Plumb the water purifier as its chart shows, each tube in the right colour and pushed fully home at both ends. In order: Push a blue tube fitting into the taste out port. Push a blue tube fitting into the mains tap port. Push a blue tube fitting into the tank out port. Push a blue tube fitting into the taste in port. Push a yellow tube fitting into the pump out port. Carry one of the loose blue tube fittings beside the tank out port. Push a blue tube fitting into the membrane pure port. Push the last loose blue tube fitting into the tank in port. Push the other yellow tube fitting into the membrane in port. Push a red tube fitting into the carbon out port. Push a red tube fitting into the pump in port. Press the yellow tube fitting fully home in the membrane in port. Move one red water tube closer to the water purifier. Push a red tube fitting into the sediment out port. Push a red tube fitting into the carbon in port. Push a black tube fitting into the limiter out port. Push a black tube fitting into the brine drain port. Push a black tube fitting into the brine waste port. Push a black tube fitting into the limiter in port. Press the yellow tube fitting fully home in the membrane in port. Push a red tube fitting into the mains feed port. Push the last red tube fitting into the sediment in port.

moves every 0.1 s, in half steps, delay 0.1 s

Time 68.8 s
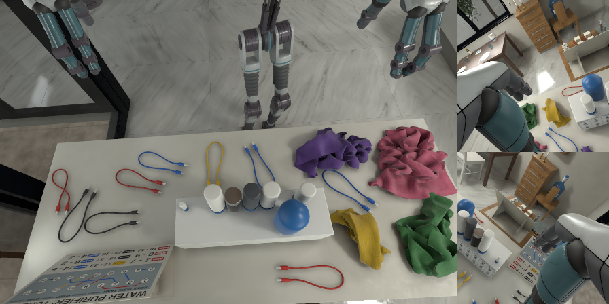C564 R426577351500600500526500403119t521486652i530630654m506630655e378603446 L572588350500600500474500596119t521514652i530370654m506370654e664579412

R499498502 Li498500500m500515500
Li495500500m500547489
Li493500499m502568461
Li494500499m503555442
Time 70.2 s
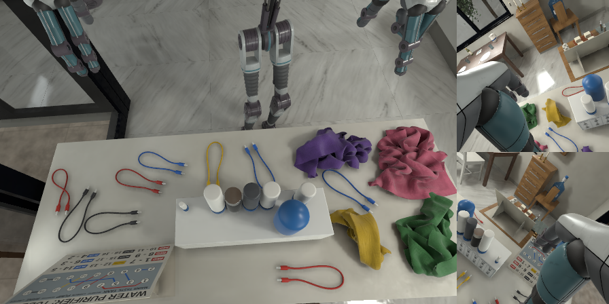C564 R425577352500600499526499403119t521486652i530630654m506630655e378603446 L572587350500600500474500596085t522514652i522371653m509446593e664578412

Ri494500500m501446482
Ri493500499m502434454
Rm502453449
Rm502480464
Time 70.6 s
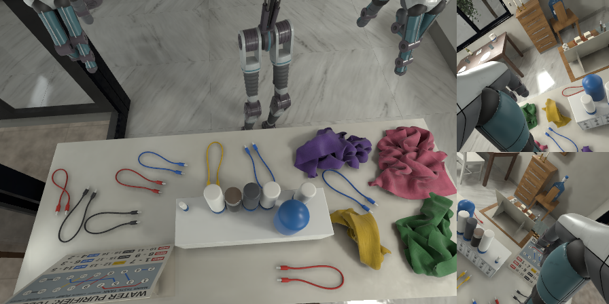C564 R425577352500600499526500403094t521486652i524628654m507574634e378603446 L572587350500600500474500596085t522514652i522371653m509446593e664578412

hold
Rm500498492
Rm500500494
hold
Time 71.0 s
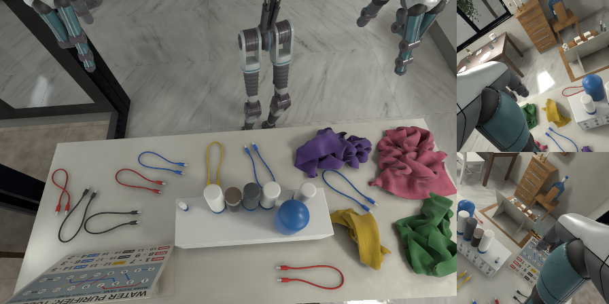C564 R425577352500600499526499403083t521486652i522626654m508554595e378603446 L572587350500600500474500596085t522514652i522371653m509446593e664578412

hold
hold
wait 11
B500498499
B500495498
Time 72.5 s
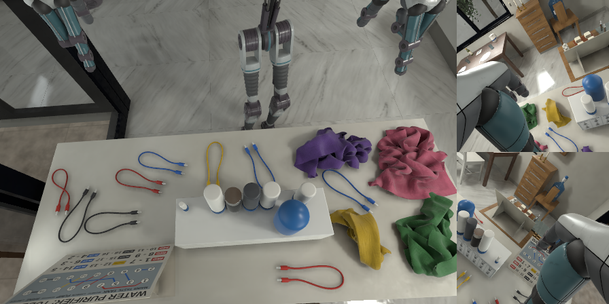C564 R425577352500600499526499403083t521486652i522626654m508555593e378603446 L571587350500600500474500596085t522514652i522371653m509446593e664578412

B500491496
B500486495
R494502498 B500482493
B499479492
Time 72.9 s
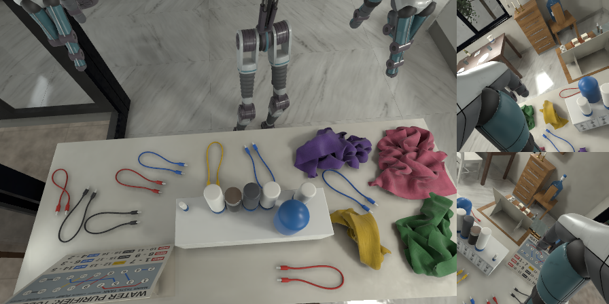C564 R420577352500600499525499403083t521486652i522626654m508555593e374603446 L566587349500600500475500597085t522514652i522371653m509446593e660578410

B499476490
B499472489
B500469488
B500467487
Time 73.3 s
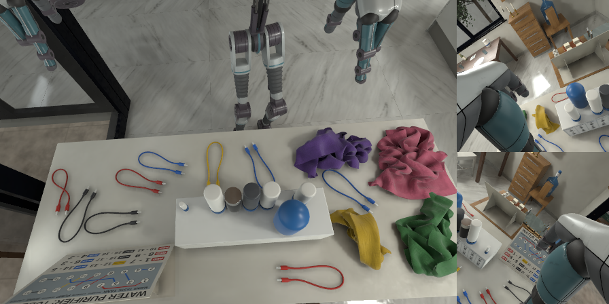C564 R405577353500600499522499402083t521486652i522626654m508555593e363603449 L551587346500600500478500597085t522514652i522371653m509446593e647578405

B499466486
B499464486
B499462485
B499461485
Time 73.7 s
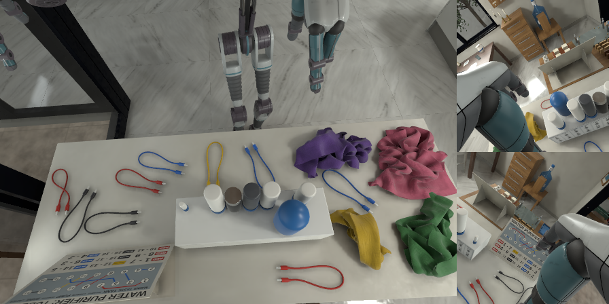C564 R384577355500600499518499402083t521486652i522626654m508555593e347603453 L529587342500600500482500598085t522514652i522371653m509446593e629578397

B499461484
B499461484
B499462485
B499463486
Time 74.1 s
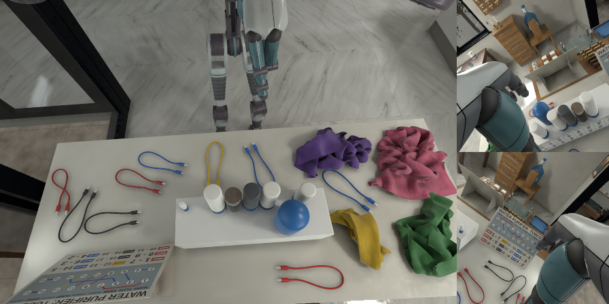C564 R360577359500600499513499401083t521486652i522626654m508555593e329603458 L505587339500600500486500599085t522514652i522371653m509446593e608578389

B499464486
B499466486
L502500501 B500468487
B500471488
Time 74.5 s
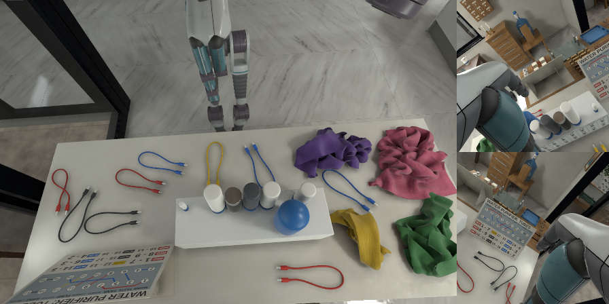C564 R340577364500600499509499400083t521486652i522626654m508555593e312603464 L484587337500600500491500600085t522514652i522371653m509446593e588578383

B499474489
B499477491
B500480493
B500484494
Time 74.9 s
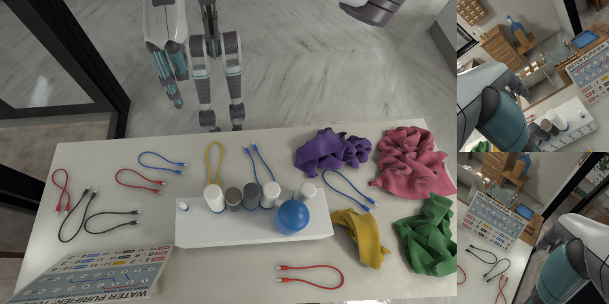C564 R325577367500600499506499400083t521486652i522626654m508555593e300603469 L468587336501600500494500600085t522514652i522371653m509446593e573578379

B500488495
B500492496
hold
hold
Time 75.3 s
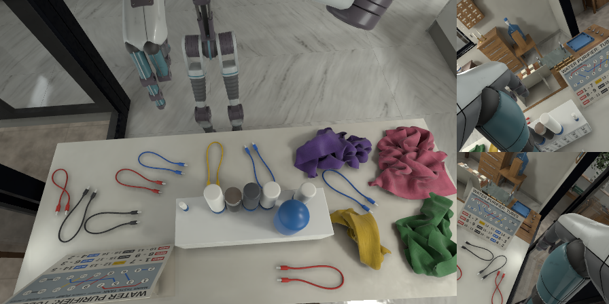C564 R319577369500600499505499400083t521486652i522626654m508555593e294603471 L461587336501600500495500600085t522514652i522371653m509446593e566578377

hold
hold
hold
hold
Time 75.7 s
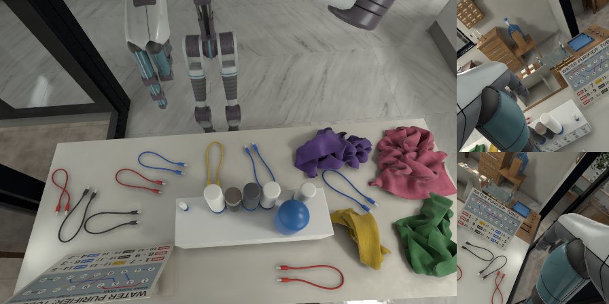C564 R320577369500600499505499400083t521486652i522626654m508555593e294603471 L463587336500600500495500600085t522514652i522371653m509446593e566578377

hold
R503518499499500494500t500502501i499497501 L508518503501504503500t500498501i500510502e522502510
R511538498499500490500t500505501i499494500 L518538505500510504500t500495501i500513502e544518516
R518560497498500484500t500509501i500491500 L528558508499514509500t500491501i500514501e561548520
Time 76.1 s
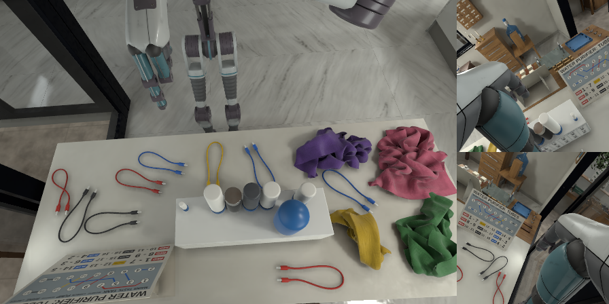C564 R320579369503600499505499400081t521487652i521623655m508555593e294605471 L463590336499600500497500600082t522513652i522377654m509446593e568578378

R521572497499500480500t500511501i500491499 L534570510501518513500t500489501i500511500e569570525
R522588495499500476500t500511501 L538582510502520516500t500489501i500510500e579584536
R522594495497500475500t500507499i500495499 L541588510502522516500i500510497e582588546
R522598495496498473500t500504499i500493500 L540592512502522516500t499496499i500511492e582588553
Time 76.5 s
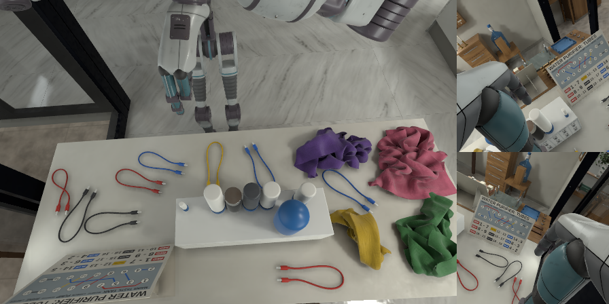C564 R325596368517598498505497400062t522501654i521612654m508555593e295619475 L470605339491600500511501599060t522499654i522392654m509446593e582591384

R524598496497498472500t500506499i500490496 L542594513504522517500t500494499i502510486e580586561
R525596495498498473500t500509500i501489490 L542592513504524517500t500491499i503509484e575580568
R525598495497498475500t500509498i502490485 L542592513505524515500t500492498i502508489e571574571
R525600495497498475500t501510491i503492485 L540594512505522515500t500491493i501509495e564568574
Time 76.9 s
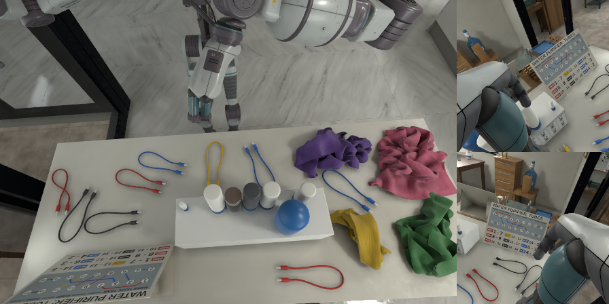C564 R331616367536593496505494400047t522509653i522598647m508555593e300640480 L478625342481598505528501596044t522491653i524407637m509446593e599609396

R522598495496498473500t502511484i502492491 L541592510506522516500t502490485i501510499e558560576
R522596495497498472500t502510482i502491496 L541592510507524514500t502489482i500505500e552554574
R525598495498498473500t501508488 L540594512507524514500t502490487i501505500e546550572
R525598495497498475500t500508495i501495500 L540592512507522514500t500490494e539542568
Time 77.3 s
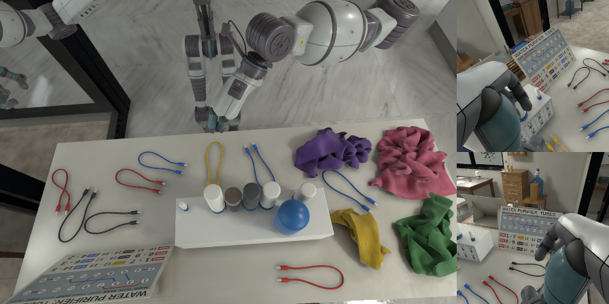C564 R338640366556583495505490401025t524524634i525586635m508555593e312663487 L487647345472595514546500589024t524476635i526417635m509446593e613624415

R525600495497498475500t500509499i500495500 L541594510507522514500t500491498e534536562
R525598495497498475500t500508500 L541594510507522514500t500493499
R523598494497496475500t500503500 L541592510509522513500t501497500
R525598495497496475500t500501500 L540592509511522512500t500498500
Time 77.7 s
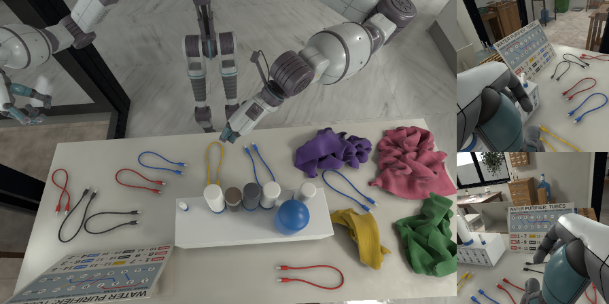C564 R343660365571570495505487401014t524533633i526581635m508554593e324679491 L496667348466591525560500580014t524466633i526419635m509446593e619632427

R525598495497498475500t500501500 L540594509511522512500t500501500
R525598495497498475500t500499500 L538594510510524511500t500498499i500504499m500500498
R525596495497496475500t501502499i501496499m500500499 L540592512510524511500t500499500i499500500m500500499
R523588494497496475500t500501500i500500501m500500501 L538592510511522509500t500498500i500501500e491536511
